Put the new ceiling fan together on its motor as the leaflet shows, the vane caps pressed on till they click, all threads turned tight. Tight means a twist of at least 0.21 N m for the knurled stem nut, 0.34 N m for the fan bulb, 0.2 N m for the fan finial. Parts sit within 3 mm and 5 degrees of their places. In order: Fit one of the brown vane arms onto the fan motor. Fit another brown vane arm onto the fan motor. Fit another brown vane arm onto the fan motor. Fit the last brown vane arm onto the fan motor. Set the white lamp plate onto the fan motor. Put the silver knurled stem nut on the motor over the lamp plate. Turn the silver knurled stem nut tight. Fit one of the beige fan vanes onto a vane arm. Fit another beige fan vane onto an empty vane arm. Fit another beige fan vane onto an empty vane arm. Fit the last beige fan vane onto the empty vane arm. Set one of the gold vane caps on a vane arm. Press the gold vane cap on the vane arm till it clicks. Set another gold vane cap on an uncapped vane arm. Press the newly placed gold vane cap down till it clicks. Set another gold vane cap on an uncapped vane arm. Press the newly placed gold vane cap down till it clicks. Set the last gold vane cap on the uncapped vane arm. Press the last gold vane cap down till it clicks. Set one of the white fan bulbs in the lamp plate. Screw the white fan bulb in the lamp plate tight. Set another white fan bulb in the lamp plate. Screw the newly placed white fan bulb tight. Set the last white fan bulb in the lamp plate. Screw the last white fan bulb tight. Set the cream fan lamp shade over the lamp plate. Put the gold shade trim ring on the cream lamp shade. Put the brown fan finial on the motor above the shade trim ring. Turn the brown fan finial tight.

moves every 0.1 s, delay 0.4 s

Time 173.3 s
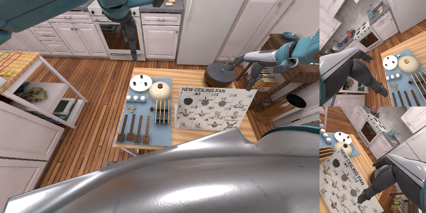C560 R583579333500600500471500596096t515488623i521606624m504606625e612483261 L475553342499600500529500404096t515512623i521394624m504394625e418520287 E484559

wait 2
R502499503501501500500
R505498506502502501500
R507498510503503502500e511512496
R509498514504505503500e517519494
R512497517504506504500e519524494
R513497520505507504500e520528494
R513498523505507505500e522534496
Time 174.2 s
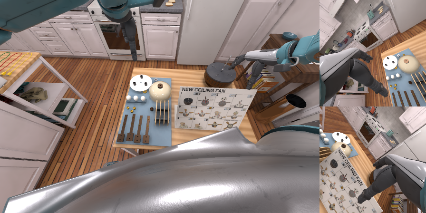C560 R584579335499600502474497596096t515488623i521606624m504606625e615485260 L475553342499600500529500404096t515512623i521394624m504394625e418520287 E484559

R512499526505508506500e522539500
R509500529504508507500e520543505
R505501531503507507500e517546510
R499502533503505507500e513548516
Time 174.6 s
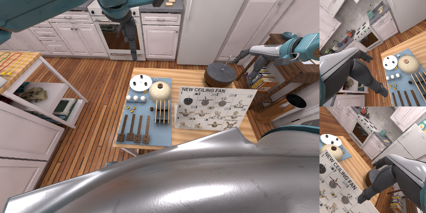C560 R589577344493599509484489598096t515488623i521606624m504606625e623497258 L475553342499600500529500404096t515512623i521394624m504394625e418520287 E484559

R492501536502504507500e508547524
R485499538501503506500e502544531
R477496539500501506500e496539538
R470491539500499505500
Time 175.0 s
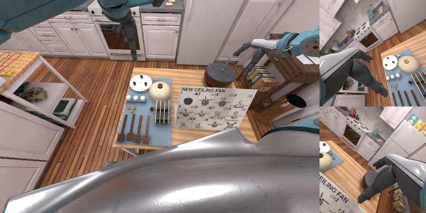C560 R591578355484598515494484599096t515488623i521606624m504606625e629511261 L475553342499600500529500404096t515512623i521394624m504394625e418520287 E484559

R463485539500498503500e484525546
R458478537500496501500e478517549
R454471534500495499500e474505547
R452465529500494498500e470497545
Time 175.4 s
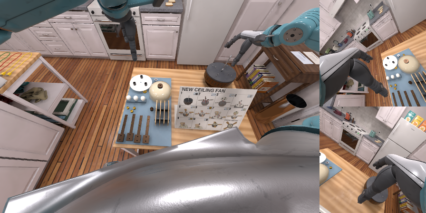C560 R581576374475595515498484599096t515488623i521606624m504606625e629533278 L475553342499600500529500404096t515512623i521394624m504394625e418520287 E484559

R452459524501494496500e468488541
R454456519502495494500e467481536
R457453514503496493500e467475532
R461453509503496493500e467473525
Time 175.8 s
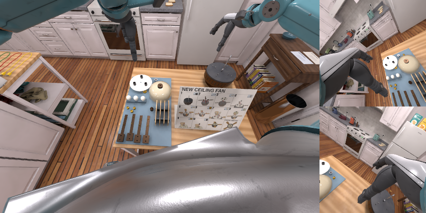C560 R562565388474596512491485598096t515488623i521606624m504606625e617537298 L475553342499600500529500404096t515512623i521394624m504394625e418520287 E484559

R466454504503496493500e469473520
R470457501503497493500e472473514
R475461498503498493500e475472509
R480467497503499494500e479477506
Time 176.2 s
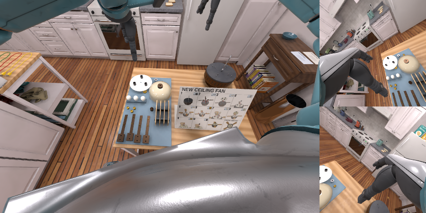C560 R546548394481597513483483597096t515488623i521606624m504606625e606530310 L475553342499600500529500404096t515512623i521394624m504394625e418520287 E484559

R485473497503499495500e483481504
R489480497502500496500
R493488497501500498500
R497494499
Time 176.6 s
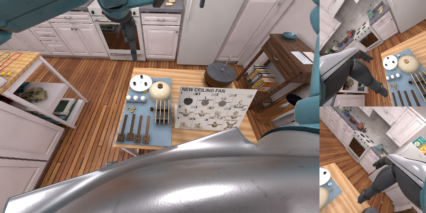C560 R533529394491598517477481596096t515488623i521606624m504606625e592516317 L475553342499600500529500404096t515512623i521394624m504394625e418520287 E484559

hold
hold
hold
E508490
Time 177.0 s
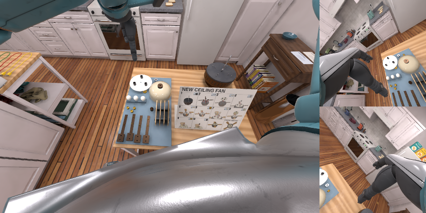C560 R530523393495598519476480595096t515488623i521606624m504606625e588512317 L475553342499600500529500404096t515512623i521394624m504394625e418520287 E484559

E527467
E548440
E560426
E554433
E535457
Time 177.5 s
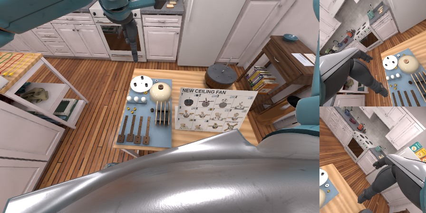C558 R536523391495598519480480596096t515488623i521606624m504606625e591513313 L479554342499600500525500403096t515512623i521394624m504394625e420521289 E486557

hold
hold
hold
hold
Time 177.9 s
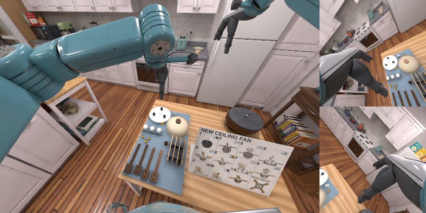C541 R571529376500598520502480598096t515488623i521606624m504606625e607518287 L505559340499600500503500400096t515512623i521394624m504394625e435526302 E499540

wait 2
R495503497500495499500t500504501i500497501m500496500 L500490500
R489507493499490499500t500509501i500491501m500491500 L500478500501500500500
R481513487498482499500t500511501i500489501m500488500 L500461499503500500500e502469492
R475518482497475500500t500513500i500488500m500488500 L500448499504499500500e503457487
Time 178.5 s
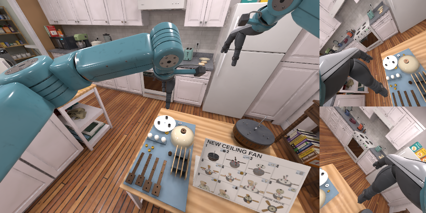C540 R574530374500598520504480598096t515488623i521606624m504606625e608519285 L507560340499600500501500400096t515512623i521394624m504394625e436527303 E500539

R471520479497471500500t500511500i500489500m500488500 L500438499504499500500e506454483
R468521478497470499500t500514501i500492501m500495500 L500435499504500500500e508459482
R467521479497469499500t500503500i500499500m500499500 L492437500505500500500e504465482
R467522479497468499500t500505500i500499500m500499500 L481443501505499500500e493467480
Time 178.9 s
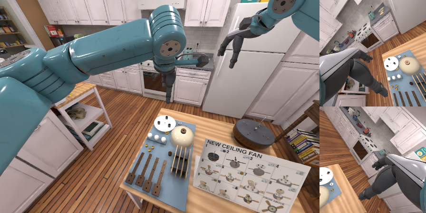C540 R568534370498598518484482597084t515498624i521595626m504597625e611522283 L507548340499600503501503400096t515512623i521394624m504394625e437516300 E500539

R466522478497468498500t501521497i500487499m500492499 L463460502505499500500e473477483
R466521478497469497500t500498500i500500499m500498500 L446477503505499500500e454492488
R465521479497469497500i500501500m500499500 L436491505505499500500e444505491
R465522479498469498500 L433497505505499500500e442511490
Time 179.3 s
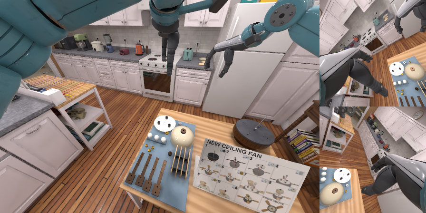C540 R554543360493599512443486581065t515509625i521588626m504590625e612528284 L505521340499600510502510400096t515512623i521394624m504394625e438500292 E500539

R467522478498469498500i500502500 L433500505504499500500e444515487
R468522478499469497500 L434500504504499500500e447517483
R467522478499469497500 L434501504504499501500e451518480
R466522478499469497500 L433501505504499501500e454519477
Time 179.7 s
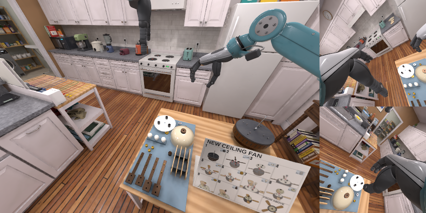C540 R540552350493600505412492547061t515510625i521586625m504586625e608533289 L482512341499599517503517402096t515512623i521394624m504394625e416500287 E500539

R466522478500469496500 L433501505504499500500
R466522478501469496500 L433503504504499500500
R466521477501469497500 L434506504504499501500
R466521477500469497500 L435509504504499501500
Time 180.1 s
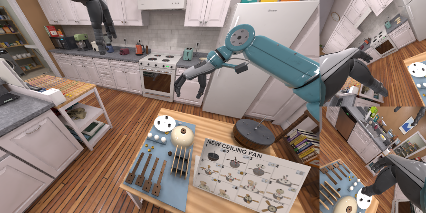C540 R526561341496600501400496503064t515507625i521586625m504586625e598537296 L453512343499597523504523403096t515512623i521394624m504394625e395507279 E500539

R467522478501469497500e461507512 L438513504504500500500
R467522478502469498500e460506510 L444515504504500500500
R468520478502470498500e461504507 L457512503503499500500
R471519479502473498500 L472507502
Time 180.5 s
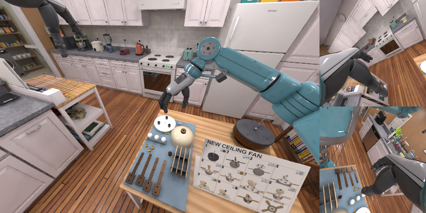C540 R511571331501600501409501458064t515507625i521586625m504586625e583542303 L425514345498596529505529405096t515512623i521394624m504394625e380518267 E500539

R478514485501479498500 L487504501
R486510490501486499500
R493505495501493500500
R498502498500498500500
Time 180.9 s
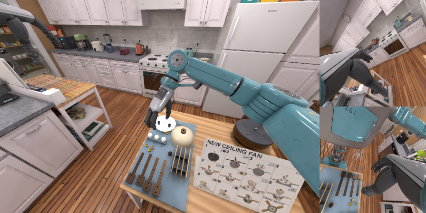C540 R499579322503600504433505426064t515507625i521586625m504586625e571543306 L405519346498594534506534406096t515512623i521394624m504394625e373525259 E500539

R500500500
hold
hold
R500503500e500508500 L500503500e500506502
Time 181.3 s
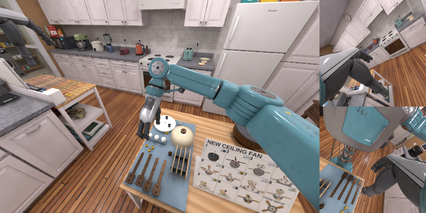C540 R492583317504600506452507413064t515507625i521586625m504586625e560545306 L402520347498594534506534406096t515512623i521394624m504394625e372526258 E500539

R500508500e498520500 L500508500e500514505
R500514501e497529501 L500515501e501521507
R500519501e497533502 L500520502e501527508
R500524500e497537502 L500524501e500531508
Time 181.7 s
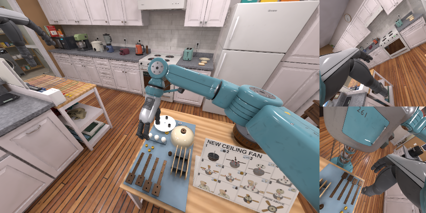C540 R492583317504600506451507413064t515507625i521586625m504586625e560545306 L402520347498594534506534406096t515512623i521394624m504394625e372526258 E500539

R500527500e497538501 L500527501e499532505
R500525500e498533502 L500525500e499528504
R500523500e498531502 L500524500e500527505
R500521500e498528503 L500521500e500525506
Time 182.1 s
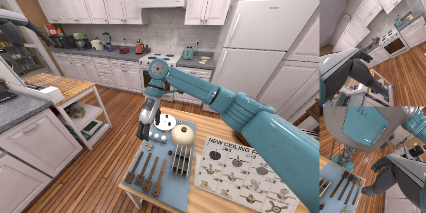C540 R492584316504600506451507413064t515507625i521586625m504586625e559552305 L402520345498594534506534406096t515512623i521394624m504394625e373530260 E500539

R500521500e499527503 L500520501e500524506
R500521501e499527503 L500521500e500524505
R500520500e499527503 L500521500e500524505
R500520500e499527503 L500521500e500524505
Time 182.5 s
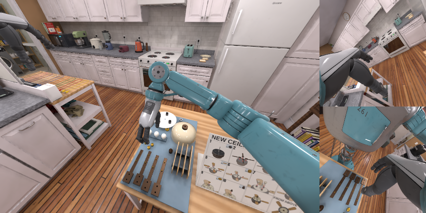C540 R492585314504600506451507413064t515507625i521586625m504586625e558557304 L402522344498594534506534406096t515512623i521394624m504394625e372533259 E500539

R500520500e499526504 L500519500e500523506
R500522500e499528504 L500522500e500525506
R500522500e499528504 L500522500e500526506
R500521500499500500500e499527504 L500521501e500525506
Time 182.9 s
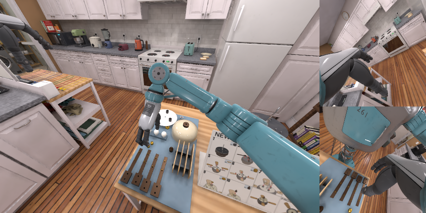C540 R492585312504600506451507413064t515507625i521586625m504586625e558559303 L402522341498594534506534406096t515512623i521394624m504394625e372534259 E500539

R500520500e499527504 L500520500e500524506
R500521500e499528504 L500521500e500525506
R500521500e499528504 L500521500e500525507
R500520500e498527504 L500520499e500525508
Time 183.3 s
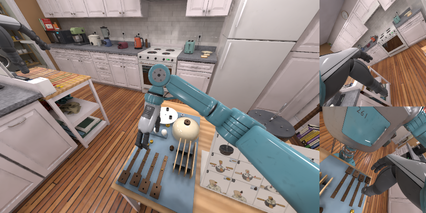C540 R492585308504600506451507413064t515507625i521586625m504586625e558562301 L402522338498594534506534406096t515512623i521394624m504394625e372536258 E500539

R500517500e498526505 L500517499e501524509
R500512499501500500500e497523506 L500512499e502521512
R500507499e497515504 L500506499e503515510
L500501498e502507506
